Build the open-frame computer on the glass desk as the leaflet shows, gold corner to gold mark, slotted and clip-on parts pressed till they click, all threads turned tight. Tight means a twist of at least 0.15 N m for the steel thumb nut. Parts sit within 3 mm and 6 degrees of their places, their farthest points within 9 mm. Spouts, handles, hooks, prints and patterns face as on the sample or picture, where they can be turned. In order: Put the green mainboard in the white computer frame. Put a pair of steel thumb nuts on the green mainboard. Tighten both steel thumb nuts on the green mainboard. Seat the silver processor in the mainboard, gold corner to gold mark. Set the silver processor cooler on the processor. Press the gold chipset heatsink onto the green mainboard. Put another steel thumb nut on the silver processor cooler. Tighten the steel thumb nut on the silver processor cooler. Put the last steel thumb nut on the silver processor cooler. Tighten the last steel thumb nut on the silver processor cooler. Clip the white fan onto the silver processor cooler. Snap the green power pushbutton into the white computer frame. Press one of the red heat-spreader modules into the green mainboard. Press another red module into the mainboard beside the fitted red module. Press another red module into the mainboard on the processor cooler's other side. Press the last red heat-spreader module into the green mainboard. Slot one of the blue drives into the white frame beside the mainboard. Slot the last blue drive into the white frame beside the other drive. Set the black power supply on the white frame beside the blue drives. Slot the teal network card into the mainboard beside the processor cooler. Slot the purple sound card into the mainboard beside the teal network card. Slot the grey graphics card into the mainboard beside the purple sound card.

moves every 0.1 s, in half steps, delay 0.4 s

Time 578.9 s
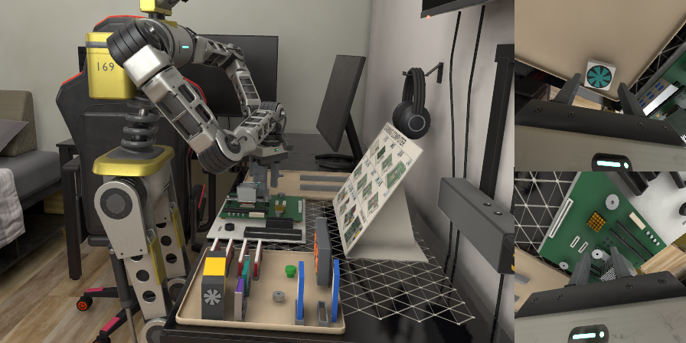C515 R514597578500600500436501423037e483558516 L503607639500600500518500402067e478509691

R521514373500410500500
R521512373498410500500
R521512373500410500500
R515512373500410500500e468444416
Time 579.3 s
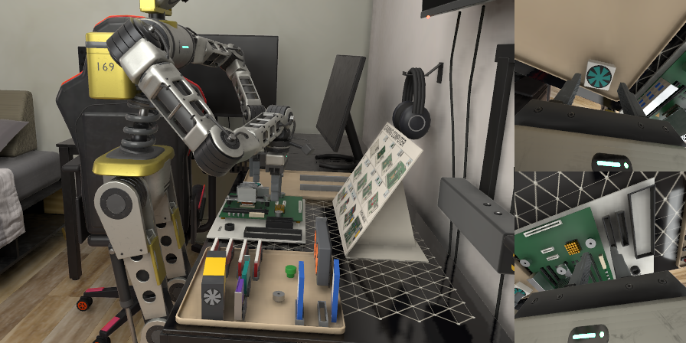C515 R518598553500600500492500400037e484552493 L503607639500600500518500402067e478509691

R507514372500410500500
R497512373500408500500
R489512373498406500500
R485512373498406500500
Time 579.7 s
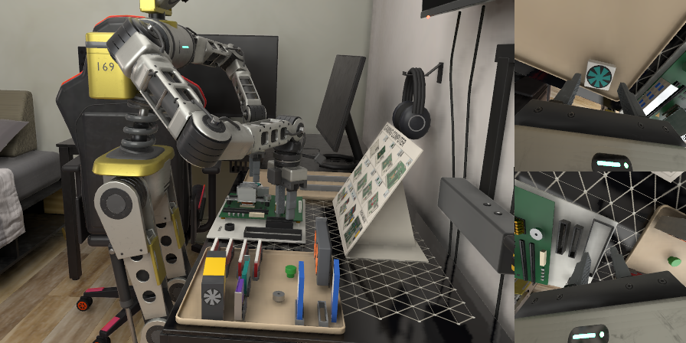C515 R523600525500600500555500416037e478543471 L503607639500600500518500402067e478509691

R483514372500408500500
R483514372500408500500
R483514372500408500500
R484512379500410500500
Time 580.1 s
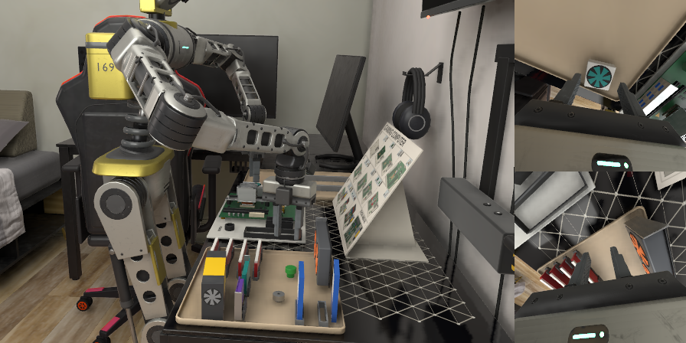C515 R522603498500600500595500470037e468531456 L503607639500600500518500402067e478509692

R486512387500416500500
R488508415500436500500
R492506445498458500500
R498502474498478498500
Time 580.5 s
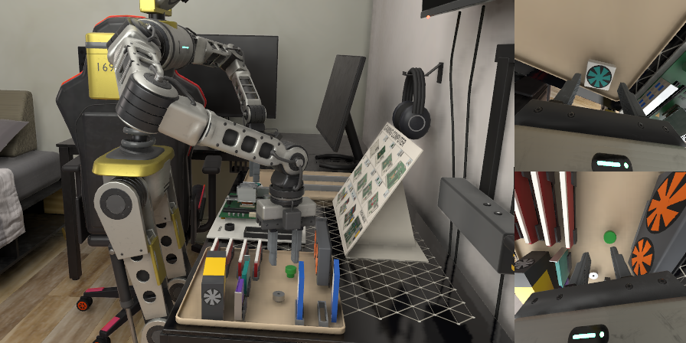C515 R518606470500600500593500535037e458523447 L503607639500600500518500402067e478509692

hold
R500500500
hold
hold
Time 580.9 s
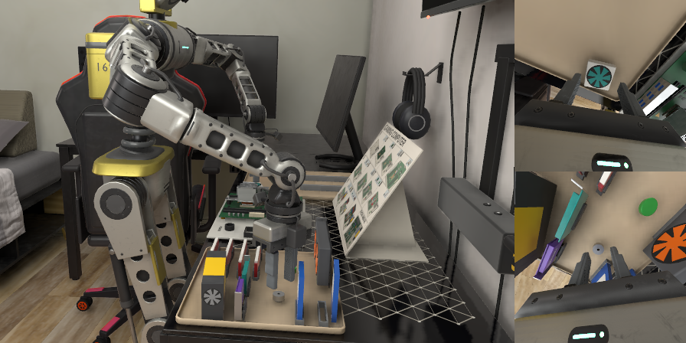C515 R516608454500600500571500570037e453519445 L503607639500600500518500402067e478509692

R498508502500500502500
R496518502
R496528502
R498534502
R500528502
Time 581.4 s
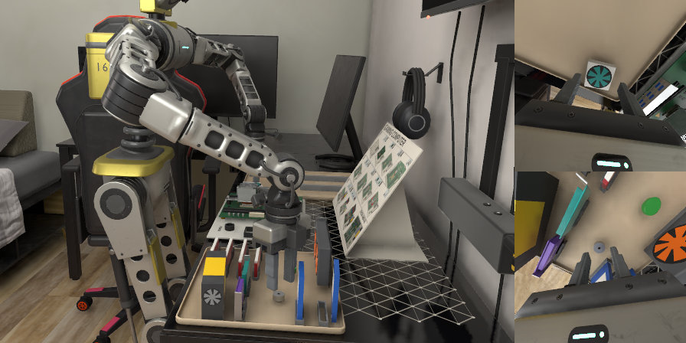C515 R516608454501600500570500571037e453519445 L503607639500600500518500402067e478509692

R500516500
R500506500
hold
R500500500
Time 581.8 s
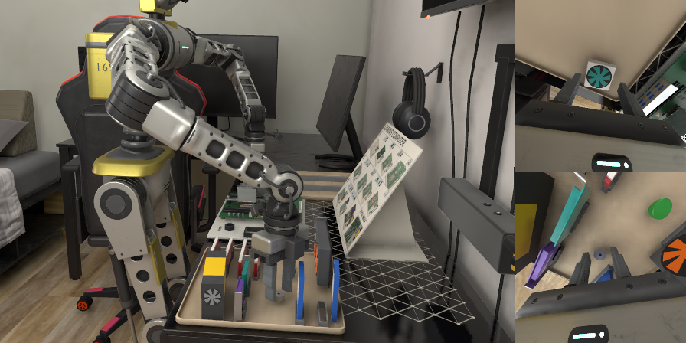C515 R516614454500600500570500571037e454522446 L503607639500600500518500402067e478509692

R500500500500500500463
hold
hold
hold
hold
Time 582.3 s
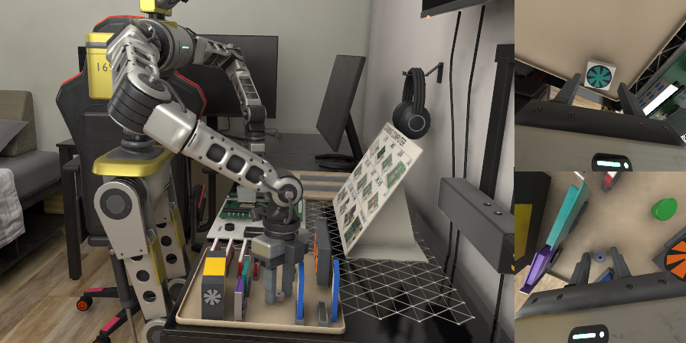C515 R516615454500600500570500571037e454523447 L503607639500600500518500402067e478509692

hold
R500486500
R500470504
R499456518500492500500
R495450540500484500500
R495456572500470500500e502484496
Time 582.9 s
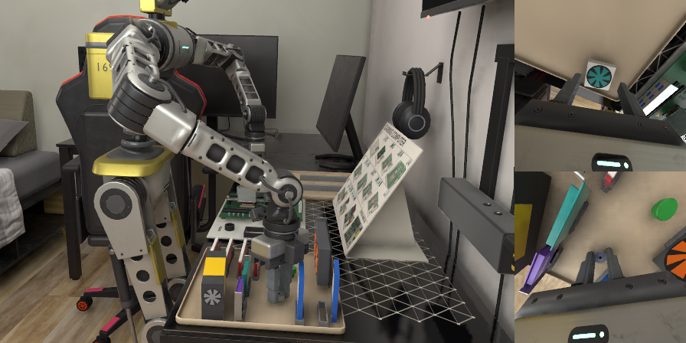C515 R516615454500600500570500571022e454523447 L503607639500600500518500402067e478509692

R493472602500458502500e512494501
R490482618502452502500
R490484620502450500500
R489486622502448500500
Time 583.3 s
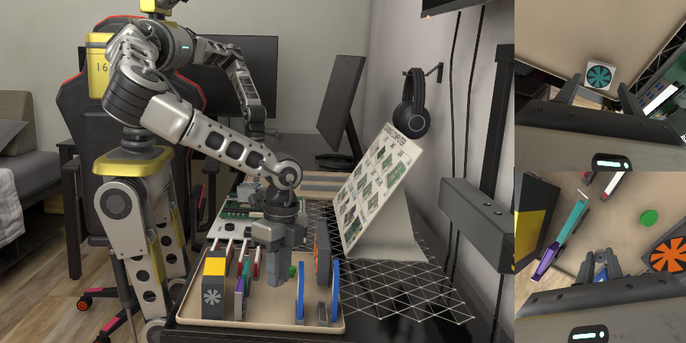C515 R515607458500600500566500575022e452519445 L503607639500600500518500402067e478509692

R489486624500448500500
R489486624500450500500
R489486622500450500500
R486486619502450500500
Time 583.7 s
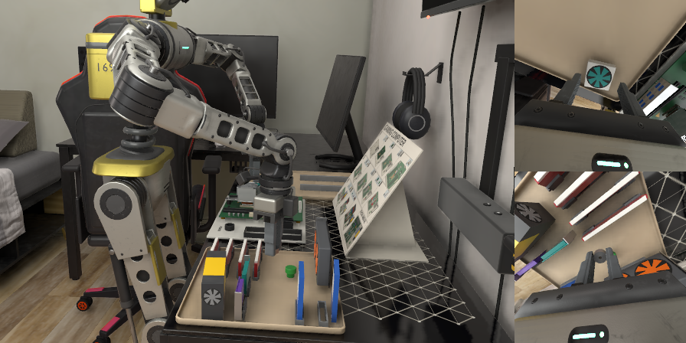C515 R513602482500600500537500593022e456520446 L503607639500600500518500402067e478509692

R480484619502452500500
R468486618500452500500
R462486616500452500500
R458486613500454500500
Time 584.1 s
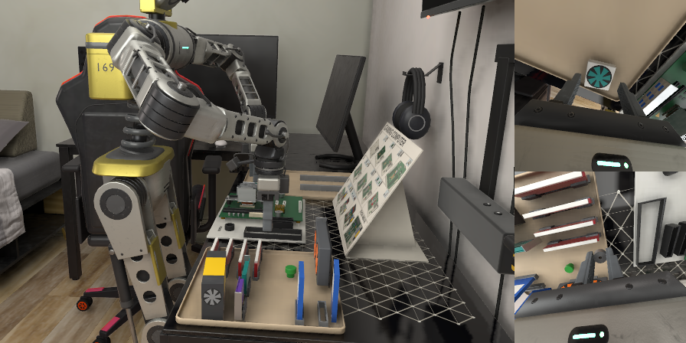C515 R511599508500600500499500600022e467527453 L503607639500600500518500402067e478509692

R458486613500454502500
R456486615502454500500
R456488615502454500500
R456488615500454500500
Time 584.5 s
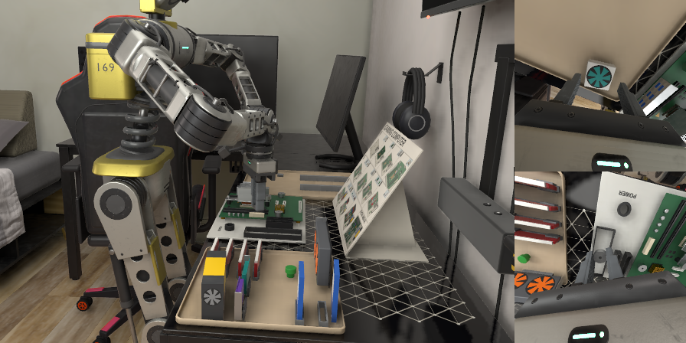C515 R504596533500600500464500593022e480534466 L503607639500600500518500402067e478509692

R458488613500454500500
R460492607502456500500
R463500596502462500500
R475520568500472500500
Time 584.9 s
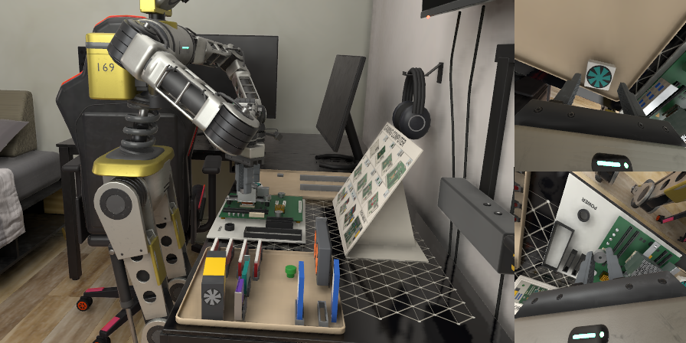C515 R495593558500600500434500575022e492540486 L503607639500600500518500402067e478509692

R485538539500484500500
R493540516502494500500
R498530504
R500516500
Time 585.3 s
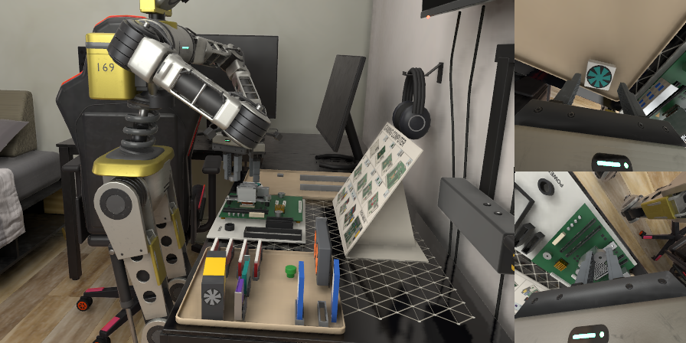C515 R486592581500600500414500550022e498541510 L503607639500600500518500402067e478509692

hold
R500500498
hold
R500500500500498500500
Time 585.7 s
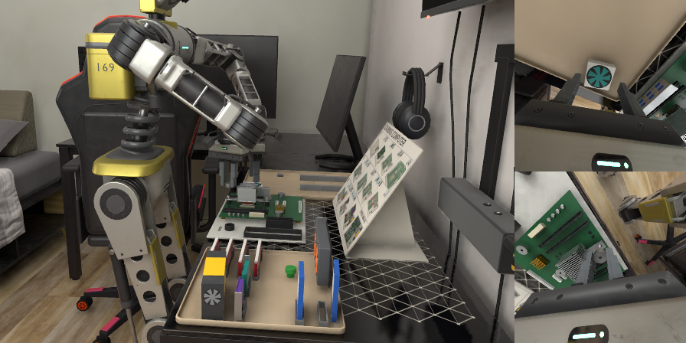C515 R484599586500600500410500544022e497543515 L503607639500600500518500402067e478509692

R502502500500488500500
R502506500500476500500
R500510498500462500500
R500512500500452500500
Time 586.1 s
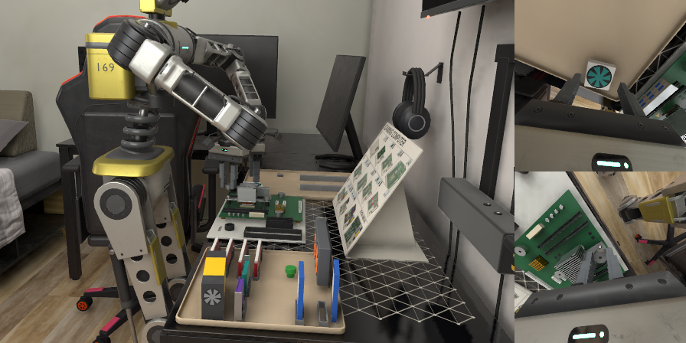C515 R484600586500600500410500544022e497544515 L503607639500600500518500402067e478509692

R500512500500450500500
R500512500500456500500
R498512498500472500500
R500512500500488500500
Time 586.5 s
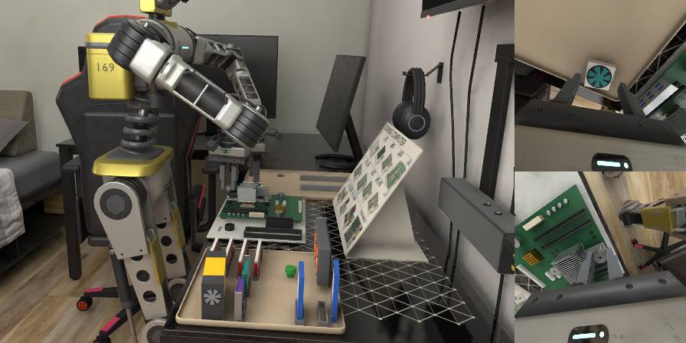C515 R484601586500600500404500528022e498542515 L503607639500600500518500402067e478509692

R502512500500496500500
R500510500
R500508500
R500506500
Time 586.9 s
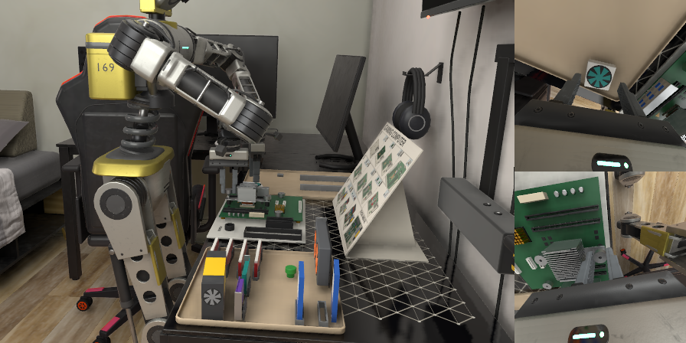C515 R484604586500600500400500498022e499540516 L503607639500600500518500402067e478509692

R500504498
hold
hold
R500502498500546500500
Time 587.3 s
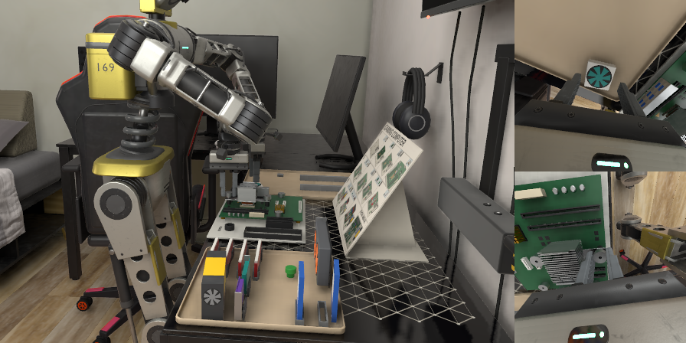C515 R484606586500600500400500496022e499540516 L503607639500600500518500402067e478509692

R500502498500592500500
R500502498500612500500
R500502498500614502500e463546491
R500502498500614502500
R500502498500614500500
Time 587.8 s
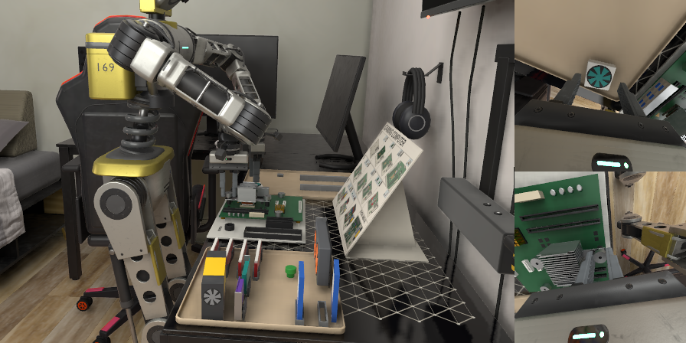C515 R484606586500600500400500508022e498541516 L503607639500600500518500402067e478509692

R500502498500614502500
R500502498500614502500
R500502498500612500500
R500502498500612500500e448540504
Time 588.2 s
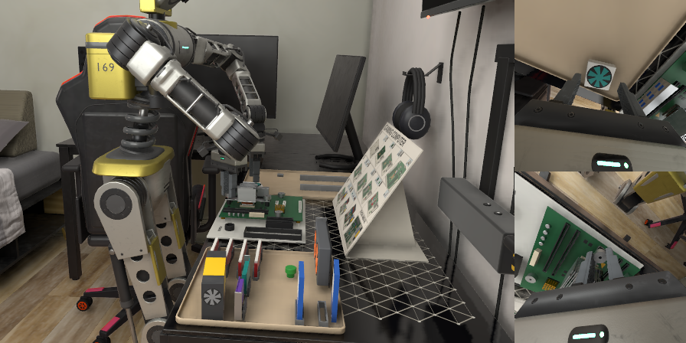C515 R484606586500600500439500579022e491550514 L503607639500600500518500402067e478509692

R500502498500612500500
R500502498500614500500
R500502498500614500500
R500502498500612500500
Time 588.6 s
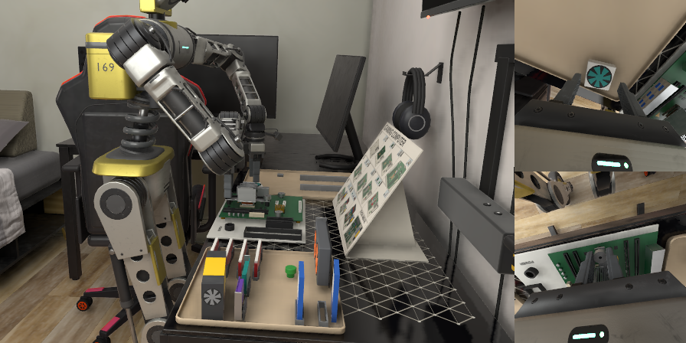C515 R484606586500600500518500598022e482558514 L503607639500600500518500402067e478509692

R500502498500612500500
R500502498500614500500
R500502498500614500500e461514513
R500502498500612500500e486504503
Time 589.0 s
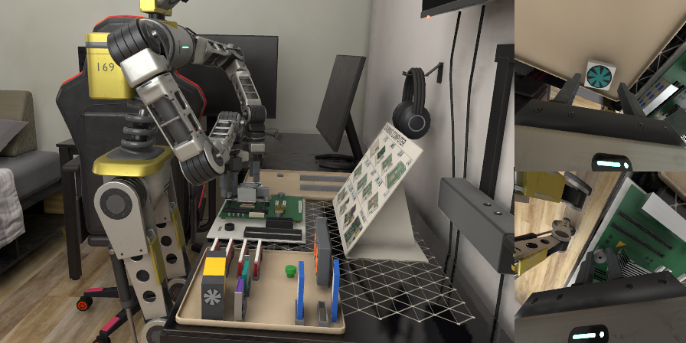C515 R484606586500600500585500553022e471566517 L503607639500600500518500402067e478509692

R500502498500612500500e496502500
R500502498500612500500e496502500
R500502498500612500500e502500496
R500502498500614500500e504498496
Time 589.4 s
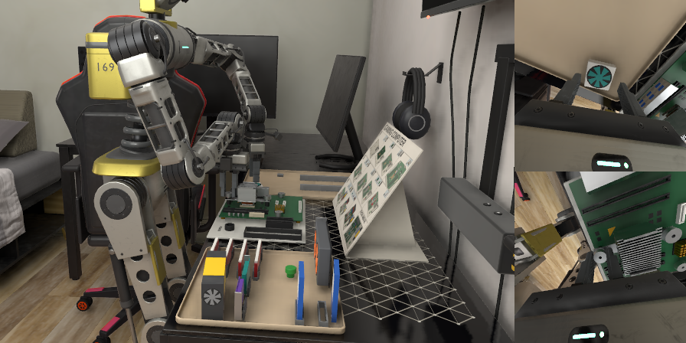C515 R484606586500600500596500472022e460570521 L503607639500600500518500402067e478509692

R500502498500614500500e502500498
R500502498500612500500e498500500
R500502498500612500500e498500500
R500502498500612500500e502500498
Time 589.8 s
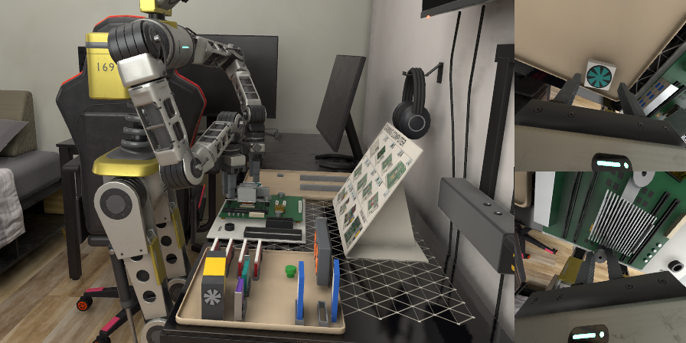C515 R484606586500600500544500410022e460570521 L503607639500600500518500402067e478509691

R500502498500612500500e504500498
R500502498500606500500e502500498
R500502498500576500500e498500500
R500502498500542500510
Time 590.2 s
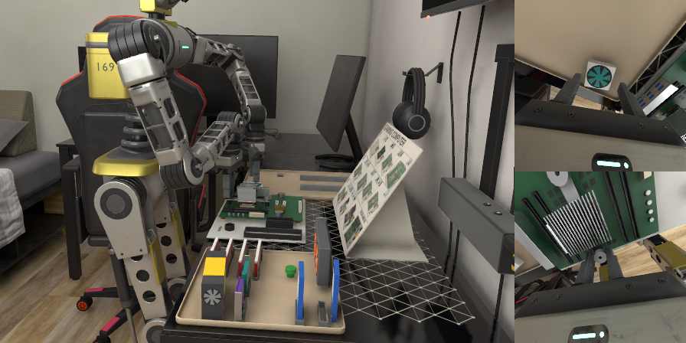C515 R484606586500600500463500407022e460570521 L503607639500600500518500402067e478509692

R500502498500518500508
hold
hold
R502500500500500500500
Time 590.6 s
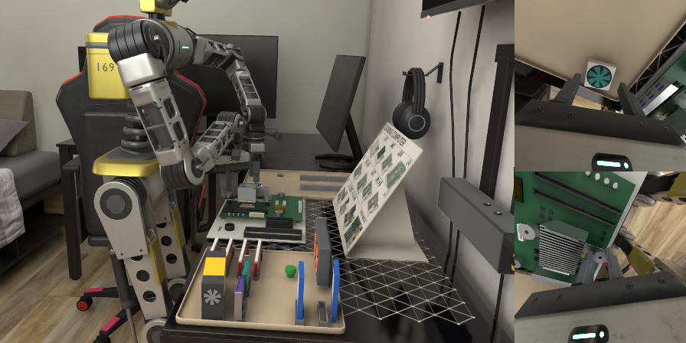C515 R484606586500600500411500455022e460570521 L503607639500600500518500402067e478509692

hold
hold
R502500500500456500500
R502500502500410500500
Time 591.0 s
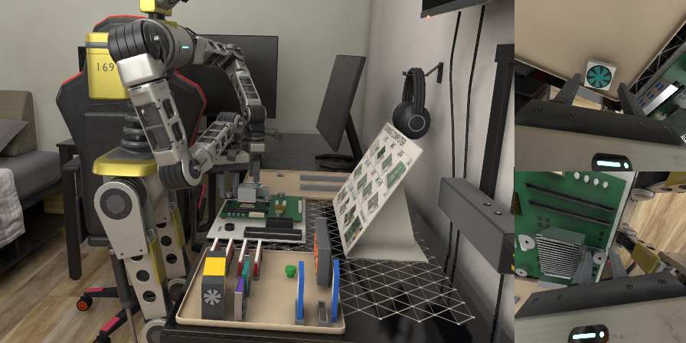C515 R484606586500600500407500463029e459571521 L503607639500600500518500402067e478509692

R500500502500392500500e562476476
R500500500500392500500
R500498500500392500500
R500500500500392502500
R500500500500392502500
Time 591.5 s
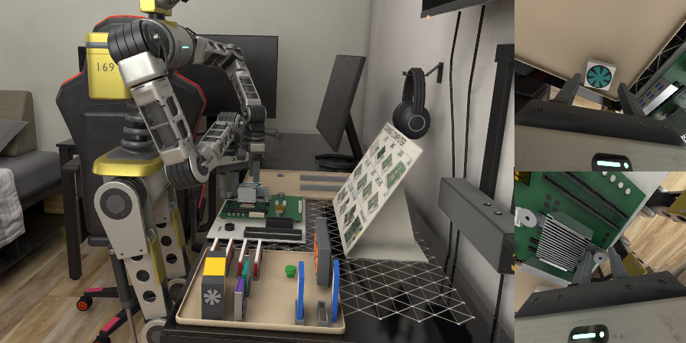C515 R484606586501600500431500428030e463569519 L503607639500600500518500402067e478509692

R500500500500394500500e551464492
R500498502500394500500
R500500500500392500500
R500500500500392502500
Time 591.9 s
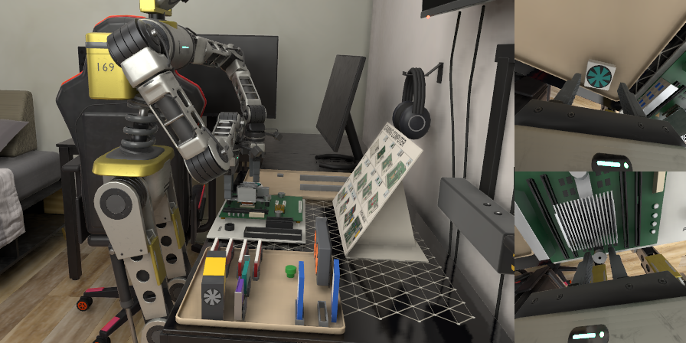C515 R484606586500600500504500400030e475563515 L503607639500600500518500402067e478509692

R500500500500394502500
R502498502500394500500
R502498502502392498500e538456505
R502498502502392500500
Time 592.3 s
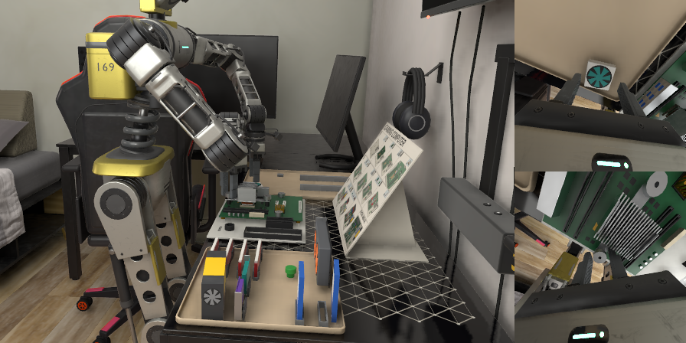C515 R484606586501600500574500433030e485556514 L503607639500600500518500402067e478509692

R500500500500392500500
R502500500500392500500
R502500502500392500500
R500500502500392500500
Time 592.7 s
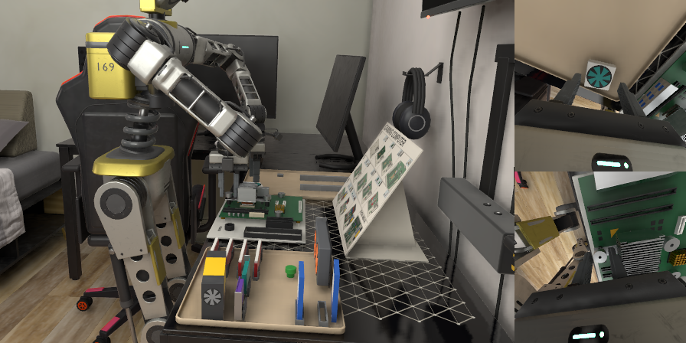C515 R484606586500600500600500506029e493547514 L503607639500600500518500402067e478509691

R500500500500392500500
R500498500500392500500
R500498500500392500500
R500500500500392500500
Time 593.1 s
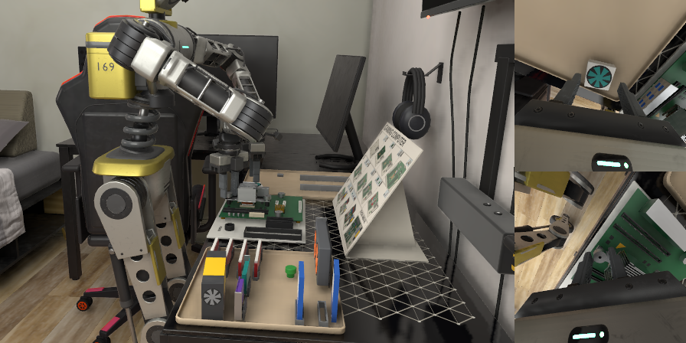C515 R484606586500600500565500576030e499539516 L503607639500600500518500402067e478509691

R500500500500392500500
R500500500500394500500
R500500500500394500500
R500500502500392500500
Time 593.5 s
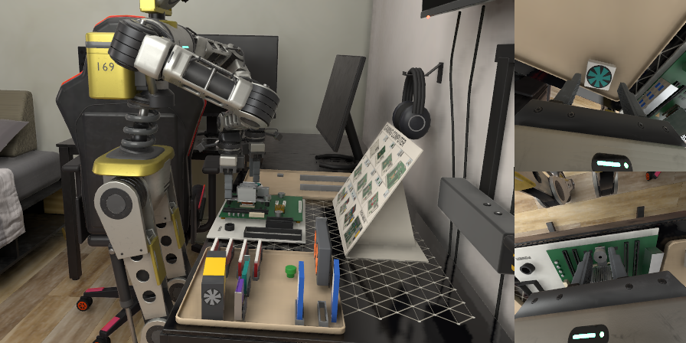C515 R484606586500600500491500600030e503531520 L503607639500600500518500402067e478509691

R500498500500392500500
R502498500500392500500
R502500500500400502500
R500500500500436502500
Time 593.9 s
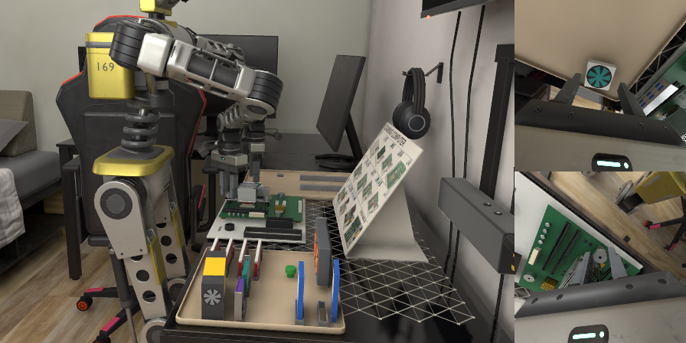C515 R484606586500600500422500563029e506524523 L503607639500600500518500402067e478509691

hold
hold
R502500500500500500470
hold
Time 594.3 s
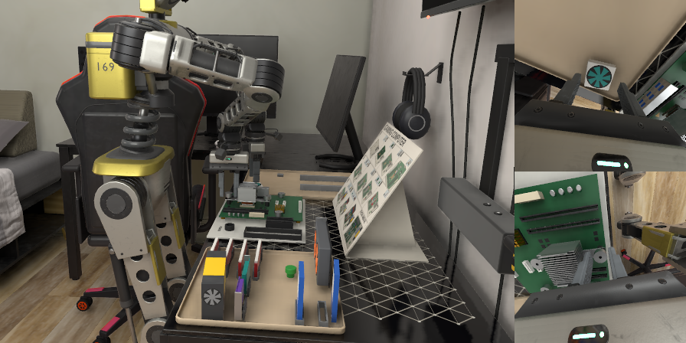C515 R484606586500600499400500494029e507518527 L503607639500600500518500402067e478509691

hold
hold
hold
hold
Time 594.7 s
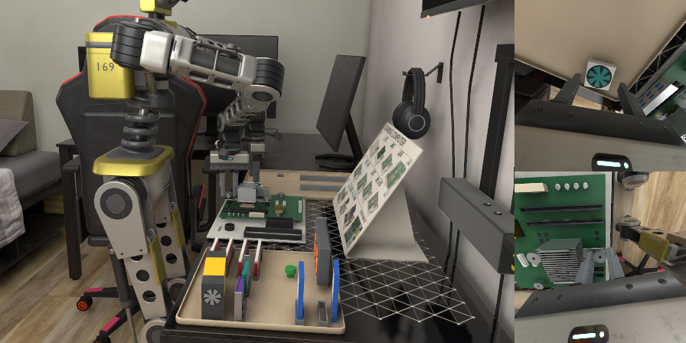C515 R484606586500600499401500489021e507517527 L503607639500600500518500402067e478509691

R500500500500546500500e500504494
R500500500500592498500
R500500500500612498500
R500500500500614500500
R500500500500612500500
R500500500500612500500
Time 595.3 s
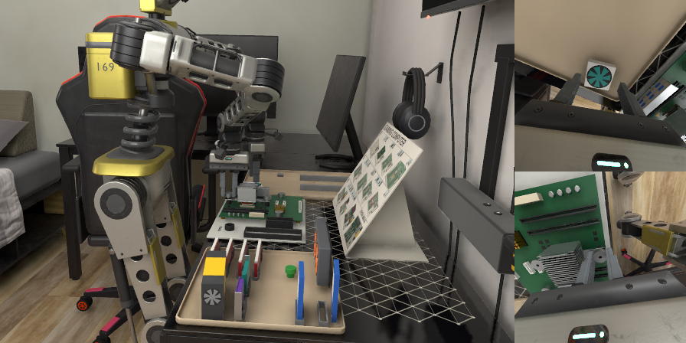C515 R484606586500600500401500512021e507518527 L503607639500600500518500402067e478509691

R500500500500612500500
R500500500498612500500
R500500500500612500500
R500500500500614500500
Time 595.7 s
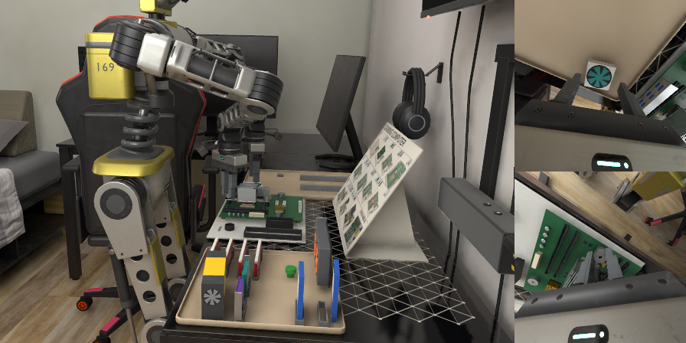C515 R484606586500600500442500582021e506524523 L503607639500600500518500402067e478509692

R500500500498614500500
R500500500500612500500
R500500500500612500500
R500500500500612502500e478534492
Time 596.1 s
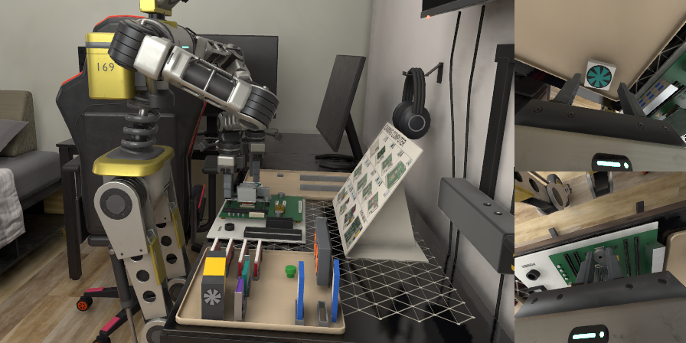C515 R484606586500600501522499598021e503532519 L503607639500600500518500402067e478509692

R500500500500612502500
R500500500500612502500
R500500500500612502500
R500500500500614502500
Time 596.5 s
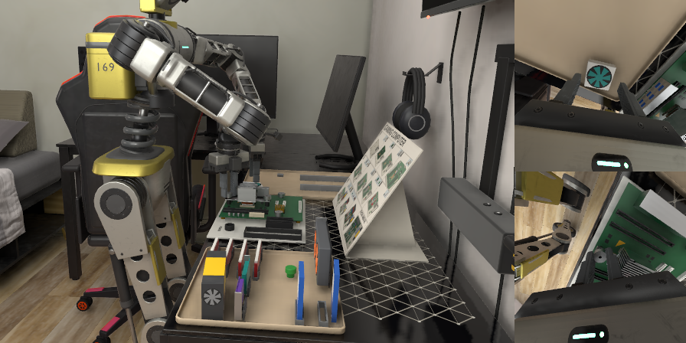C515 R484606586500600501587499549021e498541516 L503607639500600500518500402067e478509692

R500500500500614502500
R500500500500612502500
R500500500500612502500e460534501
R500500500500612502500
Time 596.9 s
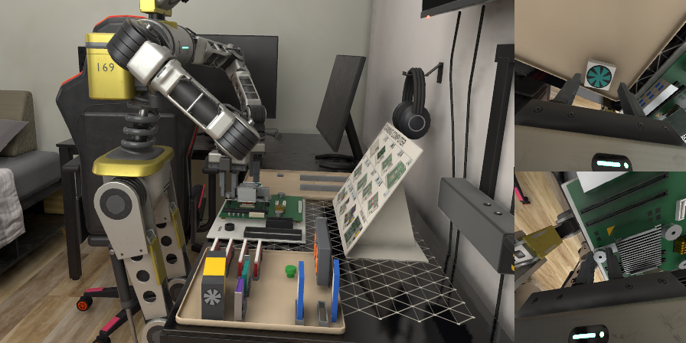C515 R484606586501600500595499468021e492549514 L503607639500600500518500402067e478509692

R500500500502612500500
R500500500502612500500
R500500500502612500500e451530511
R500500502502612500500
